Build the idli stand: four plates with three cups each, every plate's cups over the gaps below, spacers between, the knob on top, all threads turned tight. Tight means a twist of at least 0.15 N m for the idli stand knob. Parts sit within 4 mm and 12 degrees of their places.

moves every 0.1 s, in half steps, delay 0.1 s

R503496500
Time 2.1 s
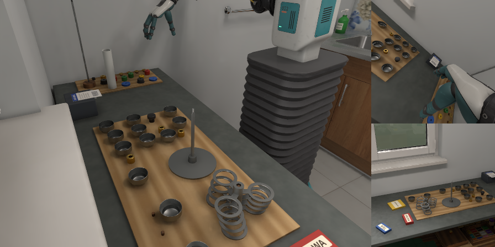C532 R474564530500600500416500446096t515488623i521606624m504606625r487607622l472604602e538486606

hold
Ri501500500r500489501l500498501
R502498497i502500500m501500500r500458494l502476507
Ri502500500m502500500r502437467l506446496
Rm502500500r503450448l507439468
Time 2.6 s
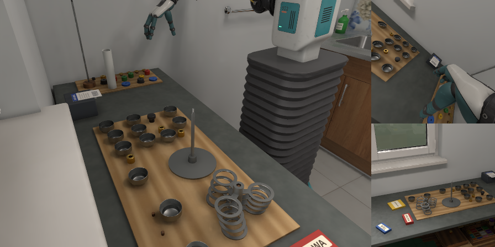C532 R474564530500600500416500446096t515488623i523605624m505606625r487576620l473589608e538486606

Rl505462455
Rl501489465
Rl500500486
Rr500501495l501500495
Rl501501497 B501503503
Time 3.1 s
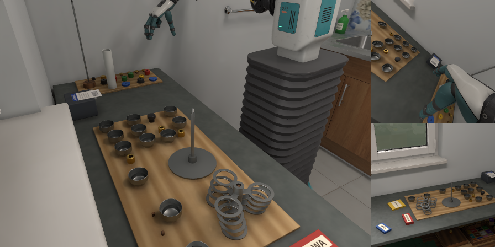C532 R474564530500600500416500446096t515488623i523606624m506606625r490540570l478538563e537486606

Rl500501497 B505510509
Rr500500499l500501499 B511521518
B516532527
B519541535
B522548542
